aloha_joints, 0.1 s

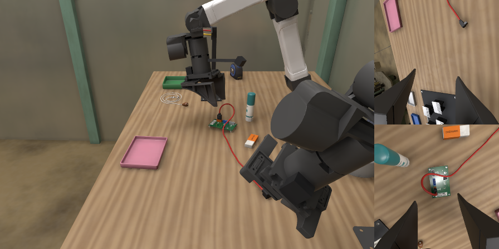R joints 6 20 92 75 79 26, 343 -218 84, -15 17 -97, 36 93 11, 75. L joints -8 -36 137 51 68 60, 272 228 130, 48 -32 -82, -73 38 -58, 75. Camera 379 618 455, 7 -87 -48, -100 -7 -2
[-0.132, -0.625, 2.386, 0.887, 1.185, 1.040, 1.00, 0.109, 0.356, 1.607, 1.315, 1.380, 0.451, 1.00]

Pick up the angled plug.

[-0.060, -0.586, 2.356, 0.894, 1.213, 0.955, 1.00, 0.113, 0.475, 1.533, 1.367, 1.350, 0.463, 1.00]
